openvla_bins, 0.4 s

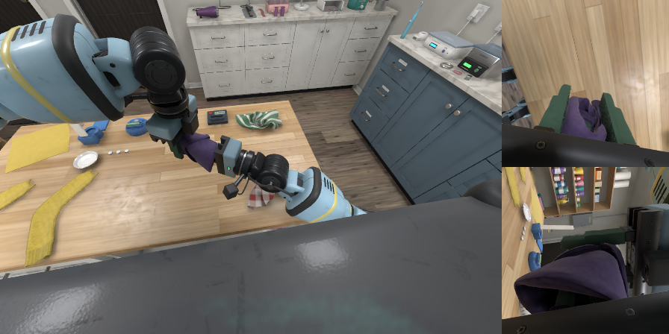R -144 -50 430, -95 -31 6, 8 -43 -90, 9. L -170 -50 443, -13 53 84, 28 -79 55, 37. Base. Head -10 55. Camera 1381, 0 -57 -82

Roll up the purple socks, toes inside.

129 128 128 128 128 128 22 128 128 128 128 128 128 74 128 128 128 128 128
